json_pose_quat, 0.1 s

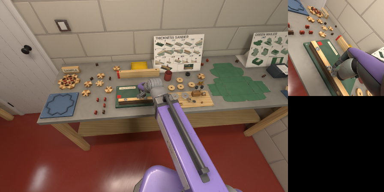R 522 383 136, 0 -2 -100, 67 74 -1, 0, tips 15 42 122, 19 54 121, 7 34 73, -8 29 64, -17 31 56. Base. Camera 26 197 829, 57 20 -80, 33 -94 0
{"arm": {"position": [0.522, 0.383, 0.136], "rotation": [0.004, 0.357, 0.934, -0.007], "gripper": 0.000, "thumb": [0.015, 0.042, 0.122], "index": [0.019, 0.054, 0.121], "middle": [0.007, 0.034, 0.073], "ring": [-0.008, 0.029, 0.064], "little": [-0.017, 0.031, 0.056]}, "base": [0.000, 0.000, 0.000]}

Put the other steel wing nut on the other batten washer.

{"arm": {"position": [0.507, 0.442, 0.126], "rotation": [0.001, 0.354, 0.935, -0.004], "thumb": [0.020, 0.064, 0.111], "index": [0.020, 0.037, 0.114], "middle": [0.007, 0.033, 0.071], "ring": [-0.008, 0.029, 0.062], "little": [-0.017, 0.031, 0.058]}}
